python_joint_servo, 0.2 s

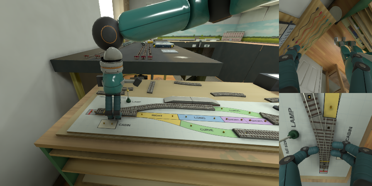R joints 74 60 -76 107 79 -75 -76, 428 -192 22, -1 3 -100, -77 64 2, 28, tips 0 -25 130, 12 23 130, -12 19 131. L joints 99 116 -60 127 122 -102 124, 272 377 342, 0 0 -100, -9 -100 0, 126, tips 0 75 145, 12 -74 147, -12 -74 147. Torso joints 474. Base. Head -43 30. Camera 174 -62 255, 64 -59 -49, -68 -73 0
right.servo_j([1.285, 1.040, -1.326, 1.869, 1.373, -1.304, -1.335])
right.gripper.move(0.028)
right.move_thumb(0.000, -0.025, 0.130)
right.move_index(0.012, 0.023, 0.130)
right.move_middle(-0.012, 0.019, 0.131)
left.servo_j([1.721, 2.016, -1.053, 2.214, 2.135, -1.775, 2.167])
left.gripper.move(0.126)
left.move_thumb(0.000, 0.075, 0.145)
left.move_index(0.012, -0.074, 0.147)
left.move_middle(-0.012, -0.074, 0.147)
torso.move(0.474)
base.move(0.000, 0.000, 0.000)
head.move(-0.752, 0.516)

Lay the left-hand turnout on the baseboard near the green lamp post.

right.servo_j([1.281, 1.037, -1.328, 1.865, 1.370, -1.302, -1.335])
right.gripper.move(0.029)
right.move_thumb(0.000, -0.027, 0.130)
right.move_index(0.012, 0.025, 0.130)
right.move_middle(-0.012, 0.020, 0.131)
left.servo_j([1.721, 2.016, -1.053, 2.214, 2.134, -1.775, 2.168])
head.move(-0.749, 0.515)
